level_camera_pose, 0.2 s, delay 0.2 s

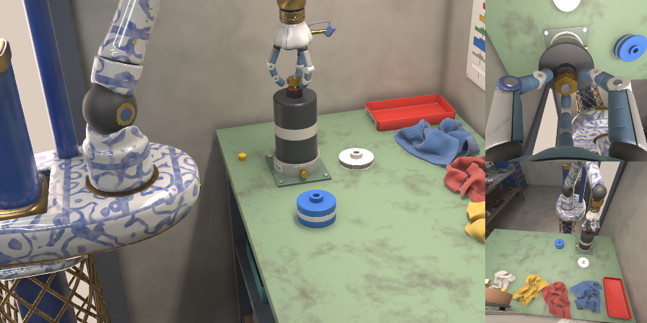R 82 673 1581, 0 100 1, -40 1 -91, 46, tips 0 -31 146, 27 16 146, -27 15 146. Base. Camera 926, -3 49 87, 100 7 0
R521668645500600501460501409046t500500500i500500500m500500500 B500500500

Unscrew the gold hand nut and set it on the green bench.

R521668646500600501433501426015t500512501i490494500m512494500
